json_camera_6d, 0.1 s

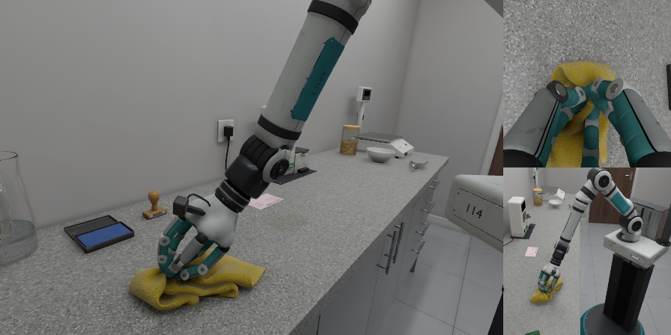R -138 175 482, -64 77 2, -6 -8 99, 5, tips 0 -8 144, 10 -6 144, 9 8 146, 0 12 144, -8 -3 144. Camera 359, 5 -96 -27
{"arm": {"position": [-0.138, 0.175, 0.482], "rotation": [-0.765, -0.637, -0.100, -0.062, -0.082, 0.995], "gripper": 0.005, "thumb": [0.000, -0.008, 0.144], "index": [0.010, -0.006, 0.144], "middle": [0.009, 0.008, 0.146], "ring": [0.000, 0.012, 0.144], "little": [-0.008, -0.003, 0.144]}}

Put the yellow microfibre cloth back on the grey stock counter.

{"arm": {"position": [-0.138, 0.174, 0.483], "rotation": [-0.765, -0.636, -0.101, -0.063, -0.083, 0.995], "gripper": 0.016, "thumb": [0.000, 0.004, 0.133], "index": [-0.010, 0.003, 0.125], "middle": [-0.008, -0.011, 0.124], "ring": [0.009, -0.012, 0.123], "little": [0.013, 0.004, 0.124]}}
